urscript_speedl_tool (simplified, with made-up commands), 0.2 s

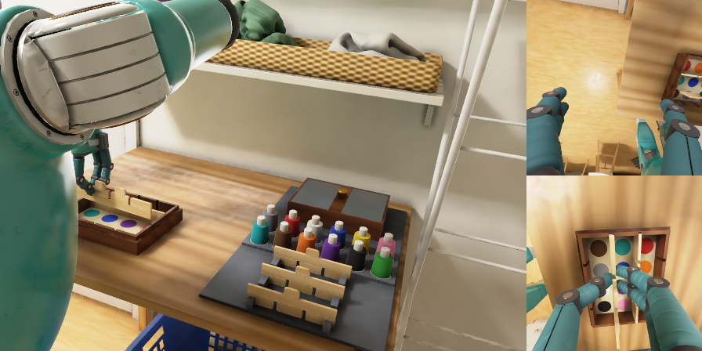R -337 406 851, -1 100 8, 35 -7 93, 0, tips 0 -9 145, 12 7 146, -12 7 146. L -580 289 956, 0 100 0, 96 0 -27, 126, tips 0 75 145, 12 -74 147, -12 -74 147. Base. Camera 498, 3 38 92, 100 -8 0

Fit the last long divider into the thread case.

right: speedl(in_tool([0.003, -0.005, 0.036, -0.06, -0.08, 0.04]), a=5)
right: rq_move(255)
right: set_thumb([0.000, 0.000, 0.000])
right: set_index([0.000, 0.000, 0.000])
right: set_middle([0.000, 0.000, 0.000])
left: speedl(in_tool([0.000, 0.000, 0.000, 0.00, 0.00, 0.00]), a=5)
left: rq_move(0)
left: set_thumb([0.000, 0.000, 0.000])
left: set_index([0.000, 0.000, 0.000])
left: set_middle([0.000, 0.000, 0.000])
set_base([0.000, 0.000, 0.00])
